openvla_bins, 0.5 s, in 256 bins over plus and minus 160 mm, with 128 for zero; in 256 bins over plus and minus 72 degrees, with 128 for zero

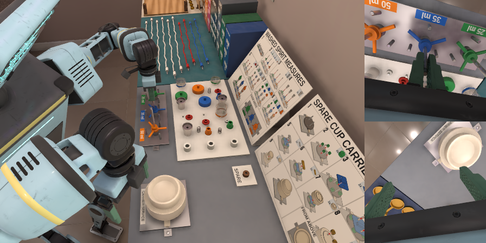R -118 166 568, 4 70 71, 41 -66 63, 110. L -123 -101 1016, 3 70 72, -11 -71 70, 7. Base. Camera 755, -4 -70 -71

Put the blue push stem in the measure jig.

128 128 128 128 128 128 255 128 128 128 128 128 128 76 128 128 128
